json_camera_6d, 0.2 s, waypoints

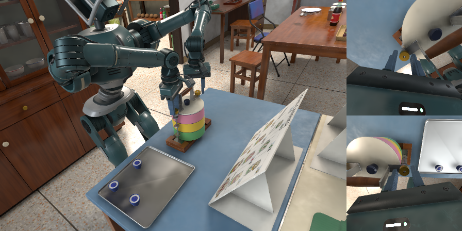R 6 -25 867, 11 81 58, -37 57 -73, 35. L 108 -109 969, 10 81 57, -99 10 5, 35. Base. Camera 667, -11 -81 -57
{"right": {"position": [0.006, -0.025, 0.867], "rotation": [0.922, 0.133, -0.364, -0.372, 0.571, -0.732], "gripper": 0.035}, "left": {"position": [0.108, -0.109, 0.969], "rotation": [0.018, 0.574, -0.819, -0.994, 0.096, 0.046], "gripper": 0.035}, "base": [0.000, 0.000, 0.000]}

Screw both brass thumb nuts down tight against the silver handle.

{"right": {"position": [0.005, -0.025, 0.868], "rotation": [0.988, -0.152, 0.032, 0.113, 0.565, -0.817], "gripper": 0.035}, "left": {"position": [0.107, -0.109, 0.969], "rotation": [0.490, 0.453, -0.745, -0.865, 0.363, -0.347], "gripper": 0.035}, "base": [0.000, 0.000, 0.000]}
